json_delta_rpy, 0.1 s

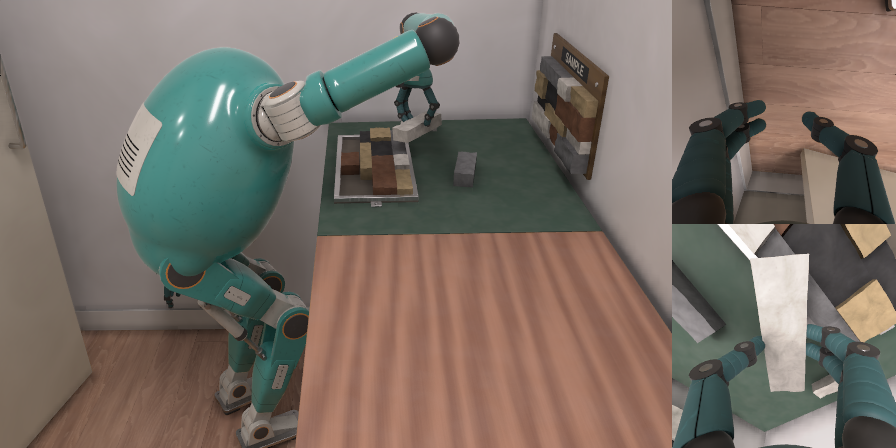R 506 -97 898, 3 -7 -100, -35 94 -7, 41, tips 0 -29 145, 12 29 146, -12 29 146. L -118 396 248, -3 7 -100, -48 -88 -5, 40, tips 0 29 146, 12 -28 147, -12 -28 147. Base. Camera -418 -1427 1484, 39 78 -49, 88 -47 -3

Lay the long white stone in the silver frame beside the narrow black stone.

{"right": {"position": {"x": -16.9, "y": 13.1, "z": -0.3}, "rotation": {"roll": -0.3, "pitch": -0.6, "yaw": 4.2}, "grip": 0.20}}
